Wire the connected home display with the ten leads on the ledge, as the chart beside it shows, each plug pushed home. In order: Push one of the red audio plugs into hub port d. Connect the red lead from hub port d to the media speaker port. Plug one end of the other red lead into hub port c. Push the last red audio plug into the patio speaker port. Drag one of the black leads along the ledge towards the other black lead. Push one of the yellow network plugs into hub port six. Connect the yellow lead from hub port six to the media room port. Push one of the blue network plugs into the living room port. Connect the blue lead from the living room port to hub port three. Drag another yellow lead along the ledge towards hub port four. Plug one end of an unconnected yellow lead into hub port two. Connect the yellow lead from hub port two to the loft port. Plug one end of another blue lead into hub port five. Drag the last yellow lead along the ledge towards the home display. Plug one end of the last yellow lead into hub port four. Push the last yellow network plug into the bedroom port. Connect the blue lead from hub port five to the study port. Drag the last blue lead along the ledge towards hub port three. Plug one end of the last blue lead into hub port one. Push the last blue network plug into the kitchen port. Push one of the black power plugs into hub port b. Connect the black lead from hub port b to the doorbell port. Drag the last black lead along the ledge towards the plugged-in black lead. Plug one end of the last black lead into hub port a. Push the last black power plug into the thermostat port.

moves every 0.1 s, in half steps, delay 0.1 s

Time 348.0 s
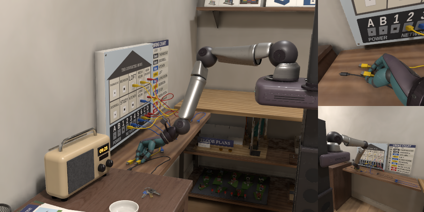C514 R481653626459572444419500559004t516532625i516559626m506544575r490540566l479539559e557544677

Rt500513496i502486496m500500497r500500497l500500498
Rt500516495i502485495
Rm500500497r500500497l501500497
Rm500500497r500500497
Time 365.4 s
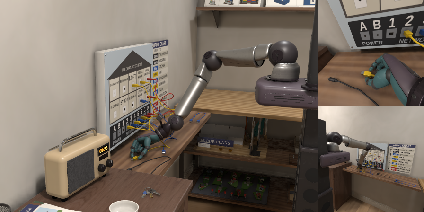C514 R476653637465572440414500551009t516530624i515565625m506543574r490540566l479539559e565549687

Rt499504500i500496500
Rt499504500i500496500
Rt499504500i500496500
Rt499505500i500495500
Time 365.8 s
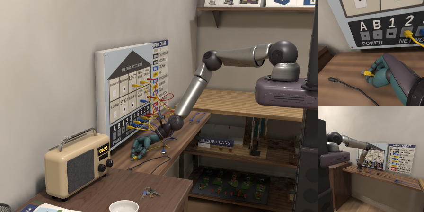C514 R476653637465572440414500551004t516533625i515561626m506543574r490540566l479539559e565549687

Rt500504499i501496499
Rt500509497i501492497m500500498r500500498l500500498
Rt500512496i502489496m500500497r500500497l501500497
Rt500509498i501492498m500500497
Rt500507498i501494498m500500497r500500497l501501497
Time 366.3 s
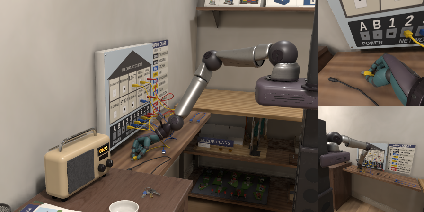C514 R476653637465572440414500551002t516534625i516560625m506544572r490540564l479539557e565549687

Rm500500497r500500497
Rm500500497l500500498
Rm500500497r500501498l500501498
hold
Rt500508498i501492498m500500498
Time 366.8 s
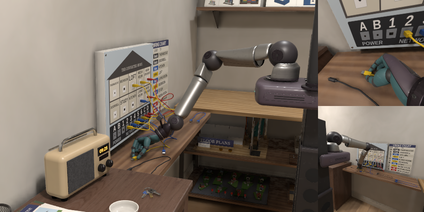C514 R476653637465572440414500551003t516534625i516560625m507544567r490541560l479541553e565549687

R501492501t500513496i502487496m500501498r500501498
R501484501t500515495i502485495m500500497l500500499
R501470501500504500500t501515495m500500497r500501498l500501498
R503458503500508500500m500500498r499501498
R504442504500514500500
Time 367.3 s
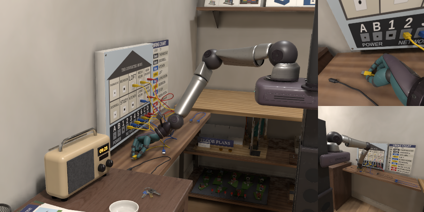C514 R476649637463572441415500552002t515535624i516560625m507544564r490542558l478542552e564545687

R502432509500520500500
R505426512500528500500
R503422513500536500500t502516494i503484494m500501499r500501499
R505420517500542500500t502519493i503481493
